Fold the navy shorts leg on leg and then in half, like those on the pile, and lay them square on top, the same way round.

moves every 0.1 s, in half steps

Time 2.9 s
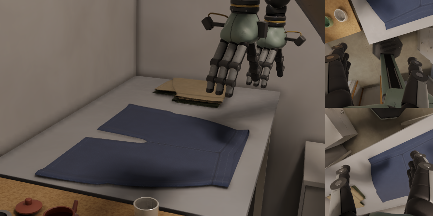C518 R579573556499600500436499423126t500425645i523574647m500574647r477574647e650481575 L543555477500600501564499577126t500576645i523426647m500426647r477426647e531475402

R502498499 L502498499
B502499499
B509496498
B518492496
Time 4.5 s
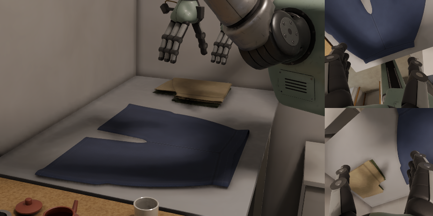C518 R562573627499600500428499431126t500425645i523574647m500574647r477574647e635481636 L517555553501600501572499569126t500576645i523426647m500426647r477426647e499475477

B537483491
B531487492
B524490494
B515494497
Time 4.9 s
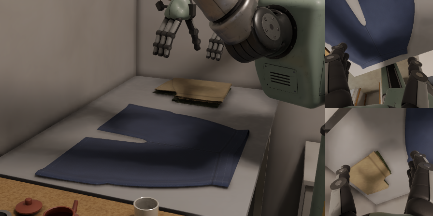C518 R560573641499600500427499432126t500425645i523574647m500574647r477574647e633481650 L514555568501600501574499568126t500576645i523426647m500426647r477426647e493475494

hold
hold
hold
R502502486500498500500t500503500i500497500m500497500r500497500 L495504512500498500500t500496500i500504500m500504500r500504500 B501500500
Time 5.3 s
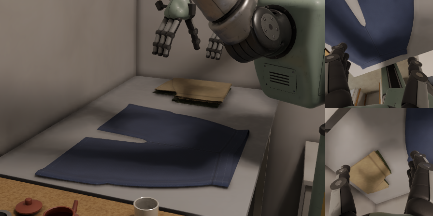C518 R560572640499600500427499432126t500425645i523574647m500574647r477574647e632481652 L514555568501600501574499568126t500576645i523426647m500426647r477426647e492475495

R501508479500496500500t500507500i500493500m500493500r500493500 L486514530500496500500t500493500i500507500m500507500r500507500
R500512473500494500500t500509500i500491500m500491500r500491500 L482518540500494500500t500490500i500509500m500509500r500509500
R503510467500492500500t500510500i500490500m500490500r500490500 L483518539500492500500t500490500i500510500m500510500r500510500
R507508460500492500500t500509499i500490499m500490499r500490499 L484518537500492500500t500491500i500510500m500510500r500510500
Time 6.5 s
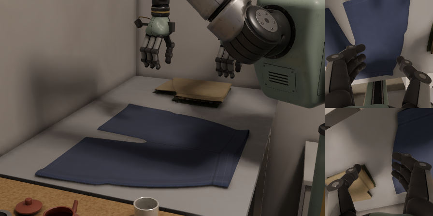C518 R562584614500600500442500418064t500452645i523535647m500535647r477535647e621482650 L498573600501600500558499581065t500548645i523465647m500465647r477465647e489481526

R505528450499488501500t500510499i500495500m500495500r500495500e464508494 L474540555501488501500t500490500i500505500m500505500r500505500
R508530450500488500500t500509500i500496500m500496500r500496500 L474544555501488501500t500490500i500504500m500504500r500504500
R508530450500488500500t500510500 L475544553501488501500t500490500
R505530450500488500500t500507500i500499500m500499500r500499500 L475544550501488501500t500497500i500501500m500501500r500501500
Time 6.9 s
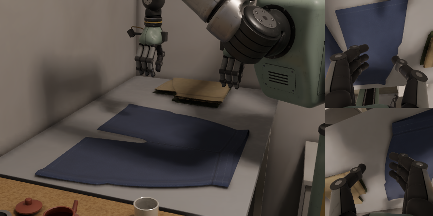C518 R563591604500600501450500413049t500463645i523530647m500530647r477530647e613483648 L492583612500600500550500586049t500537645i523470647m500470647r477470647e490487538

R505532453500488500500t500507499i500495499m500495499r500495499 L475546550501488501500t500493499i500505499m500505499r500505499
R507532454500488500500t500501500i500499500m500499500r500499500 L476546549500490500500t500498500i500501500m500501500r500501500
R507532457499490501500t500503500 L478544548500490500500t500495500
R507532460499490501500t500506499i500498500m500498500r500498500 L479544546501490501500t500494499i500502500m500502500r500502500
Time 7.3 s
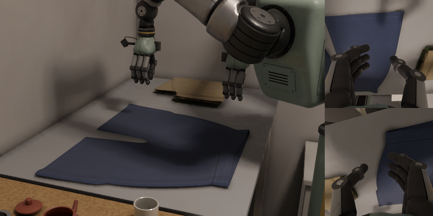C518 R564598594500600500457500410043t500467645i523528646m500528646r477528646e602486645 L486593623501600500543500590044t500533645i523471647m500471647r477471647e491495550

R506534462500490500500t500514497i500494499m500494499r500494499 L480546542501490501500t500487497i500506499m500506499r500506499e506554549
R506534464500492500500t500501500i500501500m500501500r500501500 L482546538501492501500t500499500i500499500m500499500r500499500e506556546
R504534466500492500500 L482546535501492501500
R504534469500492500500e461520483 L484542535501492501500
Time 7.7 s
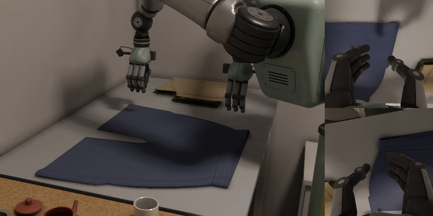C518 R565606587500600500464500407039t500471644i523528646m500528646r477528646e592491641 L482604632500600500537500593040t500529645i523472647m500472647r477472647e493506559

R506532473500494500500e464520483 L487540532501492501500
R505530477500494500500e468520487 L488536527501494501500e514554535
R503528479500494500500 L490534523501496501500
R504526481499494501500 L489534520500496500500
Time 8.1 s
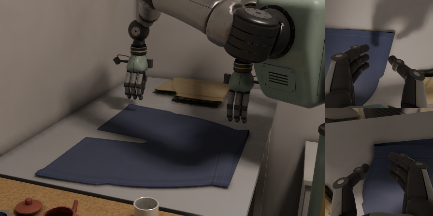C518 R565613582500600500468500405041t500469645i523529646m500529646r477529646e585495637 L479612638500600500533500594042t500530645i523471647m500471647r477471647e496516566

R505520483 L491526516500496500500
R505512488500498500500 L496514510501496501500
hold
hold
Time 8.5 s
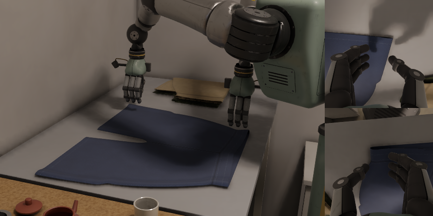C518 R566615580500600500469500405041t500469645i523529646m500529646r477529646e581498636 L477615640500600500531500595042t500531645i523471647m500471647r477471647e498520570

hold
hold
hold
L504498498
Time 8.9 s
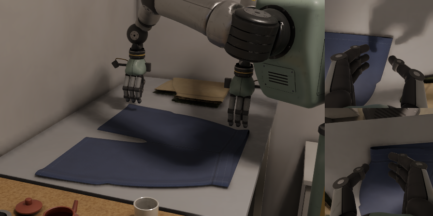C518 R566615580500600500469500405041t500469645i523529646m500529646r477529646e582498636 L478615640500600501531500595042t500530645i523471647m500471647r477471647e498520569

R503498500 L506496497
L504496496
hold
R501498499
hold
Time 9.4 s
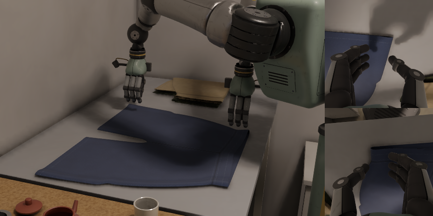C518 R566615580500600500469500405041t500469645i523529646m500529646r477529646e582498636 L478615639500600501531499595042t500531645i523471647m500471647r477471647e498519569

R501504499 L501504499499500501500
R501514496499500501500 L499514501497500500500
R501520496496500502500 L497522503496502502500
R501522496496500502500 L497524503496502502500
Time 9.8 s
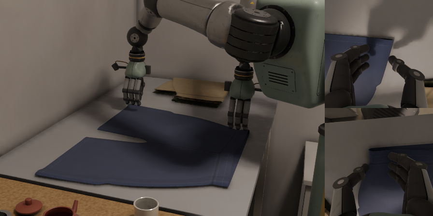C518 R565618580499600498469498405041t500469645i523529646m500529646r477529646e581500637 L477619640499600498531502595042t500531645i523471647m500471647r477471647e500522572

R501522496496500502500 L499524501496500502500
R503522494496500502500 L499524501496500502500
R501518496 L499520501
R501510499 L500510500
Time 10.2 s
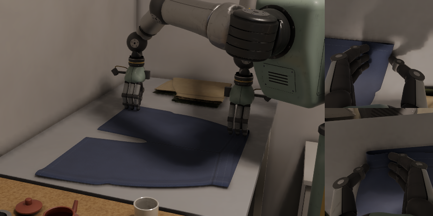C518 R566623579499600496469496405041t500469645i523529646m500529646r477529646e580505638 L476623641499600496532504595042t500531645i523471647m500471647r477471647e504527576

R501504499 L501506496
R500504497 L501504496
R500504497 L501504496
R501504499 L501506496
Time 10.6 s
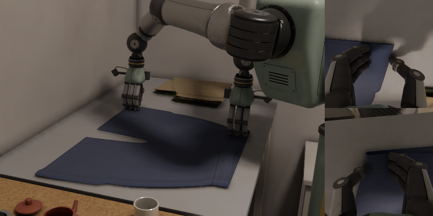C518 R565623579498600496469496405041t500469645i523529646m500529646r477529646e579506638 L476624641499600496532504595042t500530645i523471647m500471647r477471647e504528576

hold
R501504499
R500504500 L501504496
R500504500
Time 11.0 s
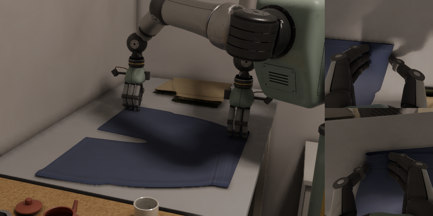C518 R566624579498600496469496405042t500469645i523529646m500529646r477529646e579507638 L476624641499600497532504595042t500530645i523471647m500471647r477471647e504528576

R501504499
hold
Lt500501501
Ri500501501m500501501
L501506496
Ri500502501r500501501 Lt500502501
Rm500502501
hold
Rr500501500
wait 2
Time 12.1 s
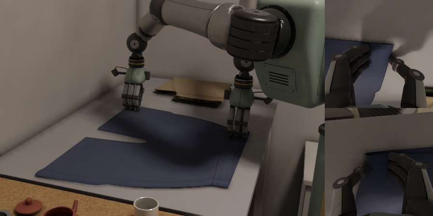C518 R566624579498600496469495405041t500469645i523528647m500528647r477529647e579507639 L476624641499600497532503595042t500530645i523471647m500471647r477471647e504528576

R500504497t500503500i500497500m500497500r500496500 L501506493500500500500t500497500i500504500m500504500r500504500
Rt500505500i500495500m500495500r500495500 L500506492504500498500t500495500i500505500m500505500r500505500
R500504494i500495500m500495500r500495500 L500504489506500497500i500505500m500505500r500505500
R500504494t500505500i500495500m500495500r500495500 L500504489504500498500t500495500i500505500m500505500r500505500
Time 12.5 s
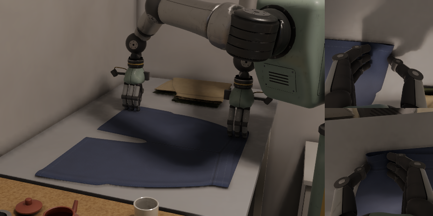C518 R565625578498600495469495405035t500472645i523525646m500525646r477525647e578507638 L476624640500600499532501595034t500527645i523475647m500475647r477475647e500527573

R500502494t500505500i500495500m500495500r500495500 L500506492t500495500i500505500m500505500r500505500
R500504494i500495500m500495500r500495500 L501506493t500495500i500505500m500505500r500505500
R500504494t500505500i500495500m500496500r500495500 L501504493t500495500i500504500m500505500r500505500
Rt500505500i500496500m500496500r500495500 L501504493t500495500i500504500m500505500r500504500
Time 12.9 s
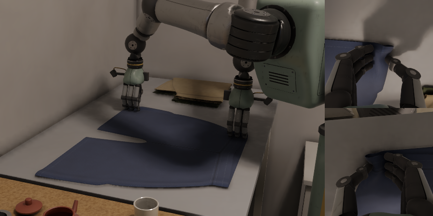C518 R565624577498600496469495405025t500477645i523520646m500520646r477519647e577507637 L476624639500600500532500595024t500522645i523481646m500481646r477480646e498526571

R500502497t500505500i500496500m500496500r500495500 L501504493t500495500i500504500m500504500r500504500
R500504494t500505500i500496500m500496500r500495500 L501506493t500495500i500504501m500504501r500504501
R500504494t500505500i500496500m500496500r500495500 L501504493t500495500i500504501m500504501r500504501
R501502496t500505500i500496501m500496501r500495500 Lt500495500i500504501m500504501r500504501
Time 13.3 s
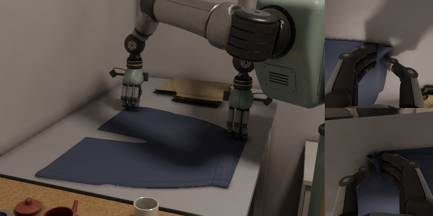C518 R564624576498600496469495405016t500481645i523515646m500515646r477514647e576508636 L475624637500600500532500595013t500517645i523486646m500486647r477485647e497525570

R501502496t500505500i500496501r500495500 L500506494t500495500i500505500m500505500r500505500
R500504494t500505500i500496501m500496501r500495500 L501506493t500494500i500505500m500506500r500505500
Rt500505500i500495500m500495500r500495500 L503504494t500494500i500505500m500506500r500505500
R501504499t500506500i500495500m500495500r500495500 L503504497t500494500i500505500m500506500r500505500
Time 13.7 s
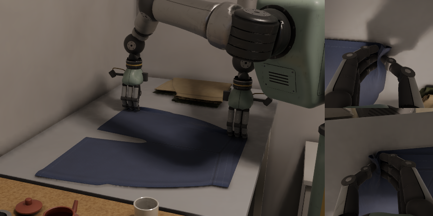C518 R564624574498600496469495405007t500485645i523510647m500510647r477509647e576508635 L475624636500600500532500595005t500513646i523491647m500490647r477490647e496525569

Rt500506500i500495500m500495500r500494500 Lt500498499i500505500m500507499r500506500
Rt500502499i500495500m500495500r500494500 Li500506500m500502499r500506500
R503504503i500494500m500499500r500493500 Li500506500r500506500
Ri500494499r500494499 L503504500t500497499i500503499m500502499r500504499
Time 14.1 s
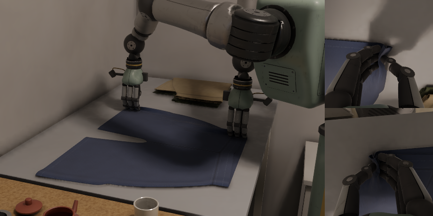C518 R564624574498600496469495405005t500485646i523507647m500508647r477505648e576507635 L475624636500600500532500595003t500513646i523496647m500492647r477495647e496525569

R503504503t500504498i500496499m500498499r500497498 Lt500487494i500505497m500508497r500506497
Rt500514494i500494497m500493497r500493496 Lt500477488i500510494m500513494r500510494
Rt500523489i500489495m500488495r500488494 Lt500471483i500512493m500517492r500514492
Rt500530483i500485492m500484493r500485492
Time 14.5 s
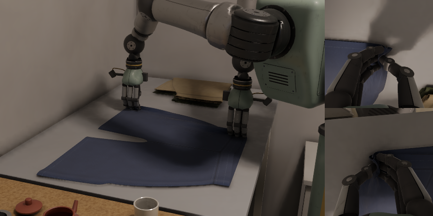C518 R564624575498600496469495405003t500487645i523504646m500508647r477502646e576507635 L475624637500600500532500595000t500509644i523502643m500492647r477500645e496525569

Lr500510495
Ri500491495 Li500505498
Rt500527484
hold
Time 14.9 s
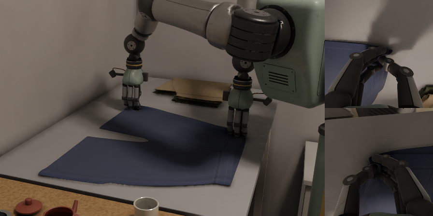C518 R564624575498600496469496405003t500489645i523496642m500509647r477499645e576507635 L475624637500600500532500595000t500508644i523505642m500491647r477502644e496524568

hold
R501494496 L500490492
R501486493 L498474485500498500500e488498489
R500478489499500499500m500482492 L495460482
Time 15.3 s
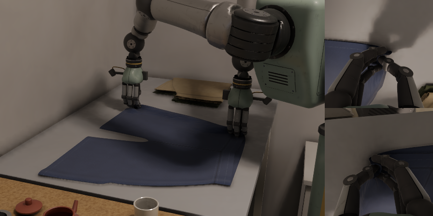C518 R564623574498600496469496405003t500490644i523494642m500510647r477498644e576506635 L475621635500600500531500595000t500507644i523507642m500490647r477503643e494523567

R499474486 L495454476
R499472486t500525485i500498499 L495448473
R498470485499500501500 L495446470500498503500
R496468480496500502500 L490442466500498506500
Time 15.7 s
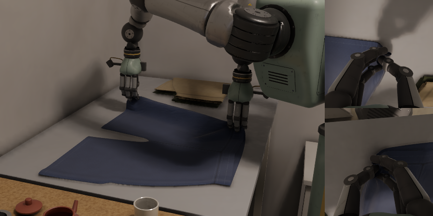C518 R563617571498600495469494405002t500492644i523492640m500512648r477497644e577503634 L473611630499600500531500595000t500507644i523508641m500490647r477503643e489516560

R495468479496500502500 L490440464502500507500
R493466478496500502500 L490438458502500507500e485448454
R493466475496500502500 L488438451502500507500
R493466472496502502500 L488438448502500507500
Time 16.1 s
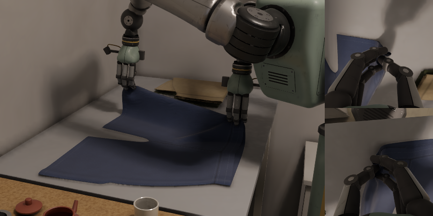C518 R561610567497600491469491405002t500492644i523492640m500512648r477496644e579499633 L470598621494600502531500595000t500507644i523508641m500490647r477504643e485505549

R492466471496502502500m500479491 L488440448502500507500
R492468471496500502500r500492496e504482490 L487442447503500508500
R493474475496500502500 L484444444506500508500
R497484486 L485448443509500508500m500520492
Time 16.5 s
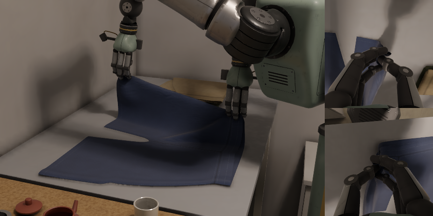C518 R559603561496599488469488406002t500492644i523492640m500512648r477496643e579495631 L467586610488599505531499595000t500507644i523508641m500490647r477504643e481497534

R500494494 L488456445510500507500
L493472466
hold
hold
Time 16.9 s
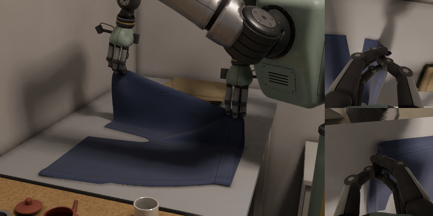C518 R559603560496599488469488406002t500492644i523492640m500512648r477495643e579495631 L465580602485598510531495595000t500507644i523508641m500490647r477505643e479495523

hold
hold
hold
hold
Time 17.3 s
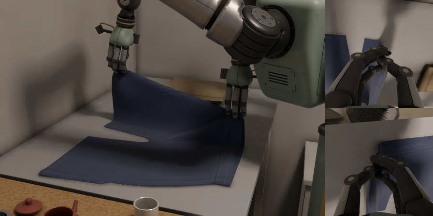C518 R559603560496599488469488406002t500492644i523492640m500512648r477495643e579495631 L465580602485598510531496595000t500507644i523509641m500490647r477505643e479495524

R504500498
L503498500
R504498498
hold
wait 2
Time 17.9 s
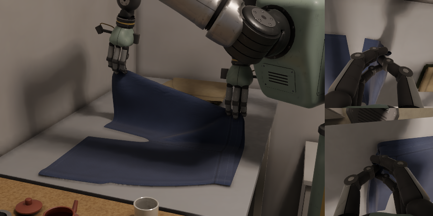C518 R559603560496599488469488406002t500492644i523492640m500512648r477496643e579495631 L465580602485598510531495595000t500507644i523509641m500490647r477505643e479495523

hold
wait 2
R503496497497500500500 L500490489503502506500
R501494496494500500500 L496482477506502508500
R501492493492500500500 L495478468507502510500
